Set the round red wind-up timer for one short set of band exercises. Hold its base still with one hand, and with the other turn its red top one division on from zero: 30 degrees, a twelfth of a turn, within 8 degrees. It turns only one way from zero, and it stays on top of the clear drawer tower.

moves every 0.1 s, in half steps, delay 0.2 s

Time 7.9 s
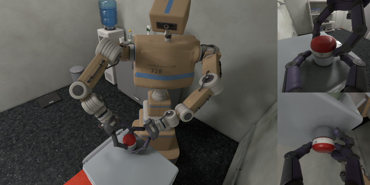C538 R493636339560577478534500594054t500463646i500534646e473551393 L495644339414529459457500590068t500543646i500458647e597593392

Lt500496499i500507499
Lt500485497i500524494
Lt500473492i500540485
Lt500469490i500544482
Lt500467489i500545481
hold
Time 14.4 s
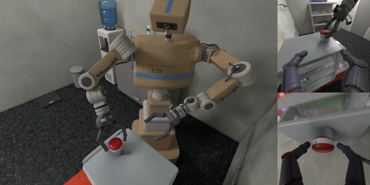C538 R478636335536577446583500556074t500454646i500545646e487547395 L521632352414529459457500590092t500555646i500446647e624575388

R468412552e474428542
R470408551e473426549
R475416544502500499500e476436550
R482436531e479452544
R490454521e485466532
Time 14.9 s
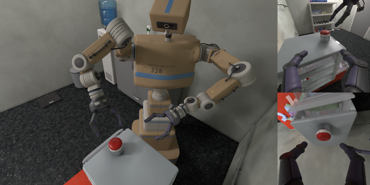C538 R471617346535576446583501555092t500445646i500554647e483530406 L521632352413529459457500590092t500555646i500446647e624575388

R496476511
hold
R501496502
hold
hold
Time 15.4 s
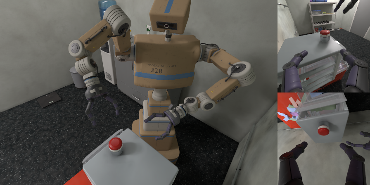C538 R468609350535577446583500555092t500445646i500554647e481525411 L521632352413529459457500590092t500555646i500446647e624575388

hold
hold
hold
hold
hold
